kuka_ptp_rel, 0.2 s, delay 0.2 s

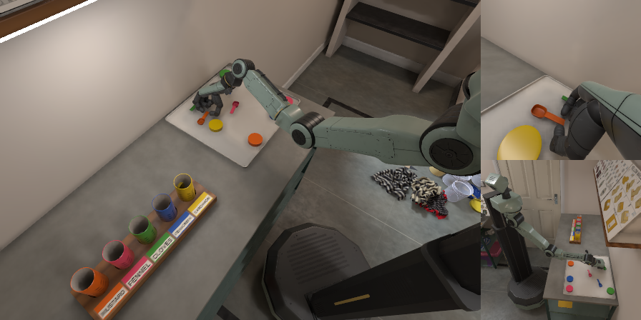R joints -22 44 58 30 -75 -21, 705 389 7, -22 20 -96, 67 74 0, 11, tips 22 35 129, 23 78 130, 8 53 90, -13 48 80. Torso joints 534. Base. Camera -76 526 822, 52 -20 -83, -31 -95 4

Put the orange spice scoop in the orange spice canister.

PTP_REL {A1 -0.02, A2 0.02, A3 -0.09, A4 0.00, A5 0.08, A6 -0.02}
GRIP(10.4)
SET_thumb({thumb_x 0.0, thumb_y 1.6, thumb_z 0.8})
SET_index({index_x 0.8, index_y -0.9, index_z -0.4})
